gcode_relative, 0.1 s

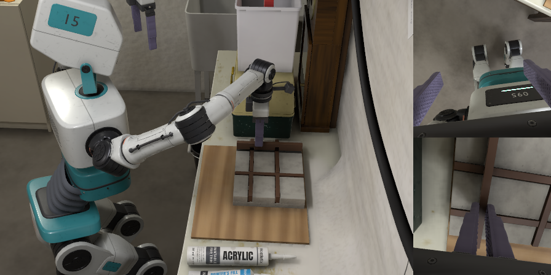R 512 -287 948, 0 0 -100, -50 -87 0, 11. L 291 92 1194, 0 0 -100, 0 -100 0, 128. Base. Camera -203 -1470 2055, 32 71 -62, 90 -43 -2

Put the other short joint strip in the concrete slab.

T1 G91 G1 X0.0 Y0.0 Z-5.0 A0.0 B0.0 C0.0 S0.0
